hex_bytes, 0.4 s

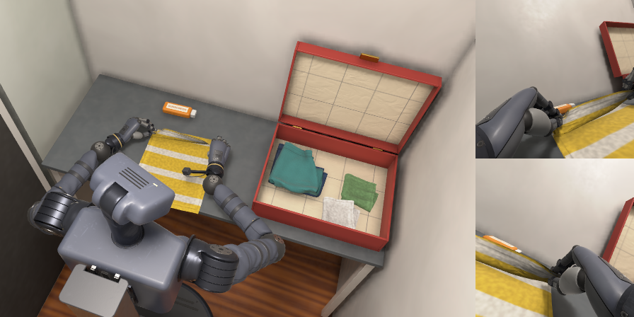R 6 1438 1007, -4 68 73, 21 -71 67, 0, tips 14 40 125, 21 51 126, 5 51 125, -12 47 122, -27 49 109. L -237 1440 1067, 76 56 34, -22 71 -67, 0, tips 17 -40 125, 21 -49 125, 2 -47 125, -13 -47 121, -28 -49 109. Base. Camera 1484, 6 83 55, 100 -7 0

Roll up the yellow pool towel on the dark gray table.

80884A7E381F7FC805FFF8008008008008008008008008008008008008008008008187B17DF7DA7F97EBFFF800800800800800800800800800800800800800800800800800800
